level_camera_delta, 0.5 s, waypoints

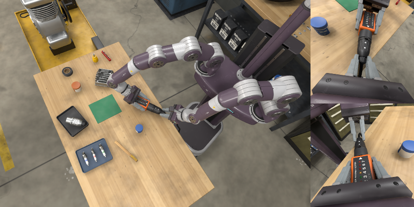R 29 1031 456, 77 54 -34, -40 0 -91, 56. L 138 1033 408, -63 70 33, 40 -8 91, 24. Base. Camera 1060, 8 91 41, 100 -9 0

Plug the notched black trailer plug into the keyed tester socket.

R502504498499500498490 L498500501500501501536 B500500500
